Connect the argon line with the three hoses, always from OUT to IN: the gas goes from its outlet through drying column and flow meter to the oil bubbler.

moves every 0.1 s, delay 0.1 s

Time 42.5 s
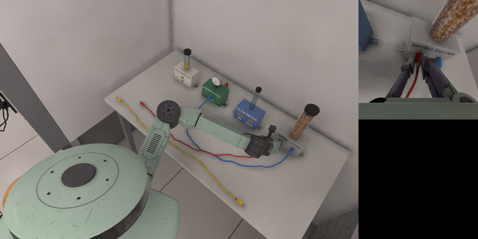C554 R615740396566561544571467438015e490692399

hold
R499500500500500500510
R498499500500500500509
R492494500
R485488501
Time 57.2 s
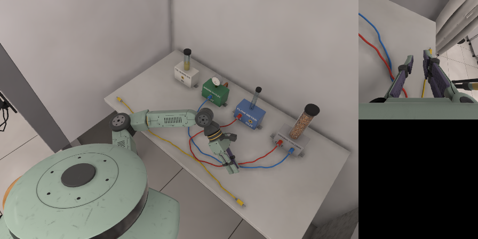C554 R558734356546560435440468427024e443720403

R499516470500505500500
R500515480
R500512488
R500508494
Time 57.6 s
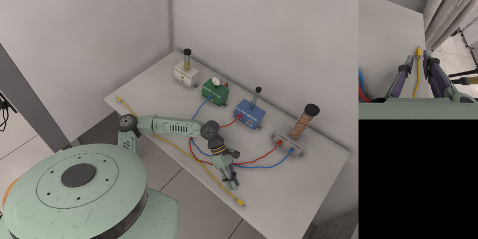C554 R557740344541560432434468432024e445723403

hold
hold
hold
hold
R509507489501500501500
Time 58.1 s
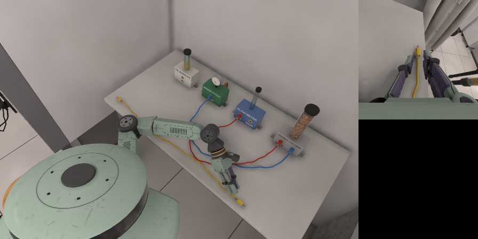C554 R557742343541560432434468432024e445723403

R517514479
R514516481
R504513491
R500509495
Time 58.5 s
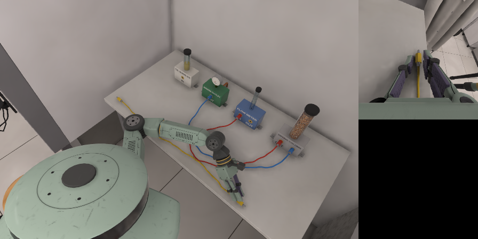C554 R562748337541561432435468432024e452723404

R500506497500500500500
hold
hold
R500501500500500500476
hold
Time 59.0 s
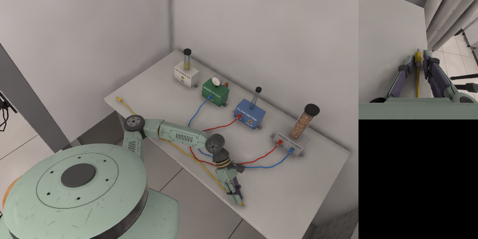C554 R562749336541561432434468432023e452724404

hold
hold
hold
hold
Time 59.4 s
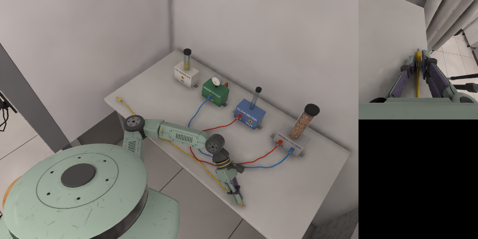C554 R562749336541561432434467432016e452724404

hold
hold
R502492502
R504484505500499500500
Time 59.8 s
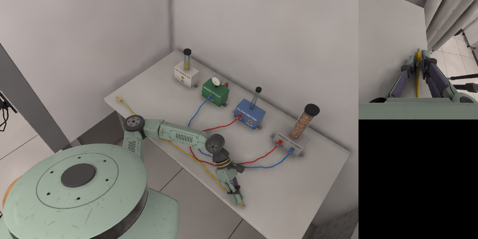C554 R562748336541561432435468432015e452723404

R509478513500496500500
R516476523500492500500
R522478533500485500500
R524483538500478500500
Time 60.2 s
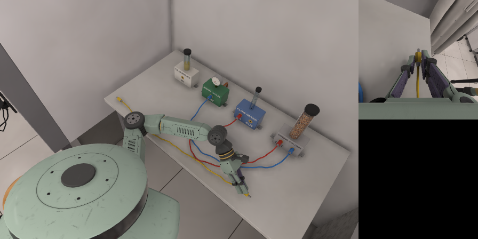C554 R569738346549561438444467424015e453716405

R522488539500475499500
R520491538500473499500
R518494536500473500500
R515496536500474500500
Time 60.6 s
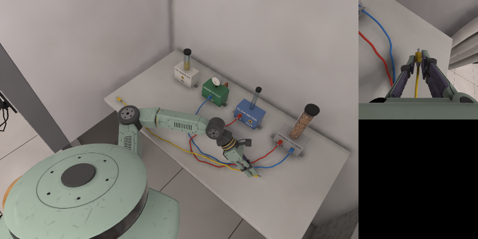C554 R578734362569561461477467408015e448704404

R513496536501474500500
R510496536501473500500
R506496536500474500500e499455488
R501497537500474500500e499478493
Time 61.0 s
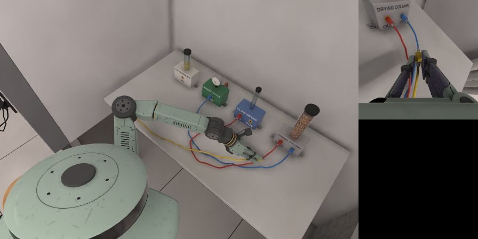C554 R583732378578562490514467407015e447684400

R496498539500473500500e498493497
R492498540501473500500
R485499540501474500500
R481502542501474500500
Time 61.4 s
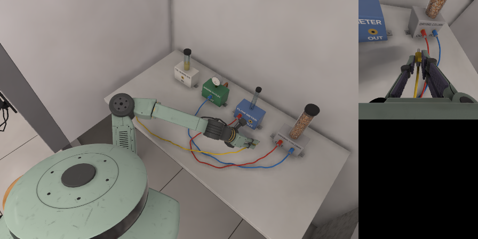C554 R580731395576562522549468419015e445682399

R483509543500477500500
R488516542500481500500
R499519535500489500500e506511505
R508517528
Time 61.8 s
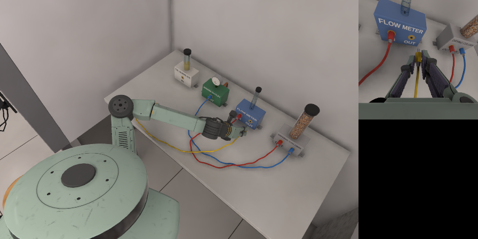C554 R575737413568561541569467436015e445686401

R512511520
R510506513
R506502507
hold
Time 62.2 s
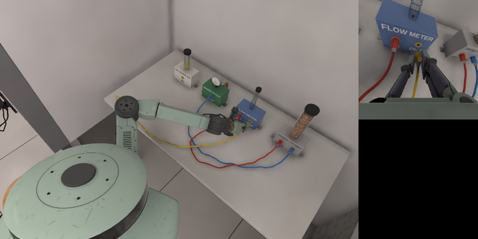C554 R579740420567562541569467436015e449689402

hold
hold
hold
R502501501500498501500
R505501504501496501500
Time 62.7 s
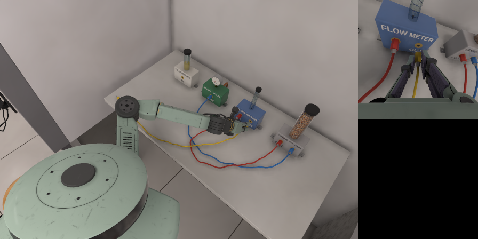C554 R580740420566562542570468437015e450689402

R507500507501497500500
R508500508
R505500506
hold
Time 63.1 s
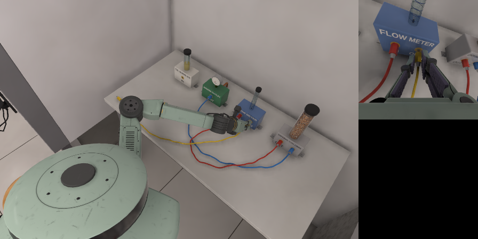C554 R582740422565562544572468438015e453690403

hold
R503500504
R505500507501499499500
R505500508e504499500
R505499508502499498500
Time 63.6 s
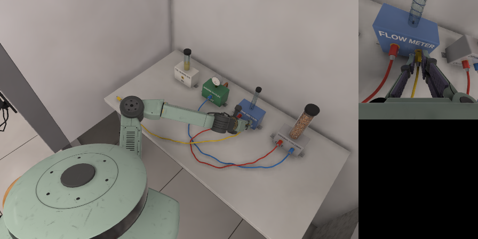C554 R583740423565562544572468439015e454690403

R506499509
R506499510502498498500
hold
hold
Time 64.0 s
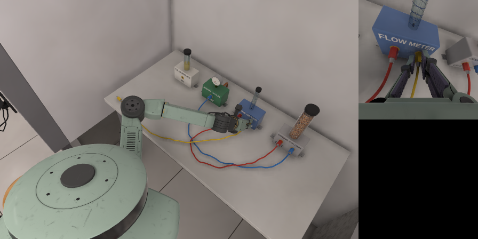C554 R584740424565561545572468439015e454690403

R502500504501500500500
R501501501500501500500
R501501499500501500500
R500501498
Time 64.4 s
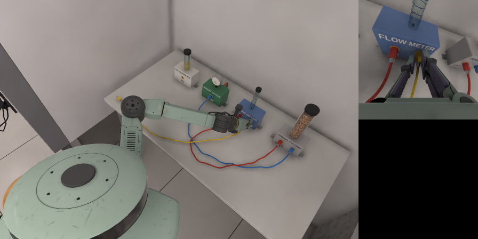C554 R584740424565561545572468439015e454690403

hold
R500501498499501501500
hold
hold
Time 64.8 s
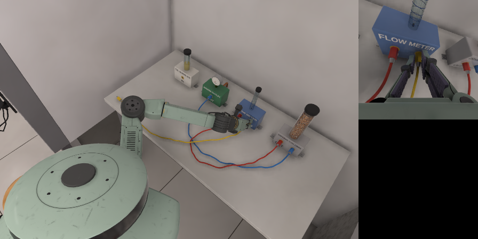C554 R584740424565561545572468438015e454690403

R500501499500500500510
R499499500500500500509
R492493500
R482488500
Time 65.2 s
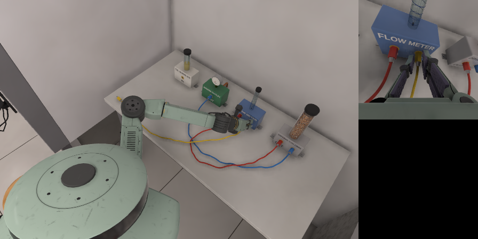C554 R583740424565561545572468438024e453689402

R469486502500499500500e470486492
R458485505500498500500e460484488
R447487508500493500500e454487485
R440489511501488500500e453489482
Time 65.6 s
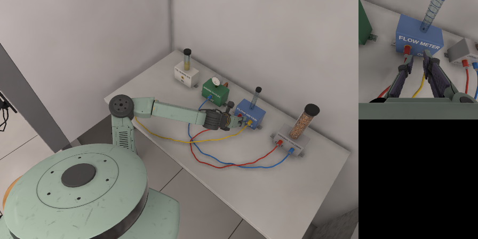C554 R568733425564561547574468441024e436683398

R439492512501485501500e455499483
R438494513500483501500e456513485
R437496514500481500500e460509482
R437497515501479500500e466500480
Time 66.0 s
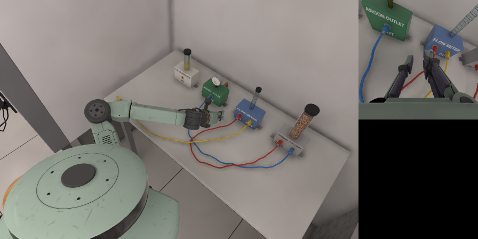C554 R541730431551561561586469459024e417685390

R436497514501477500500e469494478
R436498515500476500500e472493478
R436500516501476500500e477495479
R436500516501475500500e480496481
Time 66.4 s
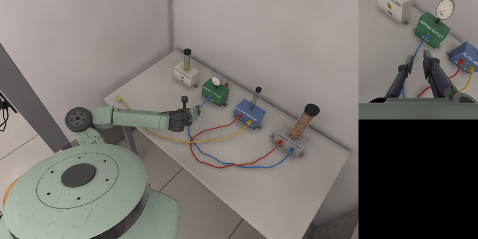C554 R513729437529560575594468489024e404683380

R434501515501475500500e481496480
R435501515501475500500e483497482
R435503516501476500500e485497482
R435504516500477500500
